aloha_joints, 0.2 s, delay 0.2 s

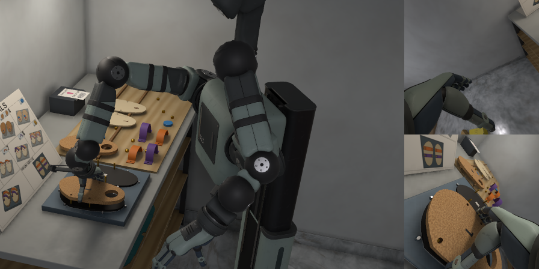R joints 110 -3 24 92 59 -35 108, 425 -226 56, 0 0 -100, -52 -86 0, 81, tips 14 -21 98, 18 99 98, 3 97 102, -10 96 99. L joints 159 1 -75 134 -57 -13 -44, 327 417 296, -1 -1 -100, -100 -1 1, 81, tips 13 10 103, 18 -89 104, 3 -90 105, -11 -90 102. Torso joints 764. Base. Camera 608 1187 1051, -32 -82 -48, -94 32 9
[2.772, 0.026, -1.310, 2.338, -0.991, -0.225, -0.771, 1.00, 0.013, 0.010, 0.103, 0.018, -0.089, 0.104, 0.003, -0.090, 0.105, -0.011, -0.090, 0.102, 1.926, -0.051, 0.413, 1.610, 1.032, -0.619, 1.882, 1.00, 0.014, -0.021, 0.098, 0.018, 0.099, 0.098, 0.003, 0.097, 0.102, -0.010, 0.096, 0.099, 0.764, 0.000, 0.000, 0.000]

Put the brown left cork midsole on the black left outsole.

[2.772, 0.026, -1.310, 2.338, -0.991, -0.225, -0.771, 1.00, 0.013, 0.010, 0.103, 0.018, -0.089, 0.104, 0.003, -0.089, 0.105, -0.011, -0.090, 0.102, 1.876, -0.058, 0.402, 1.575, 1.019, -0.600, 1.888, 1.00, 0.010, -0.013, 0.101, 0.017, 0.091, 0.101, 0.004, 0.088, 0.103, -0.010, 0.087, 0.102, 0.764, 0.000, 0.000, 0.000]
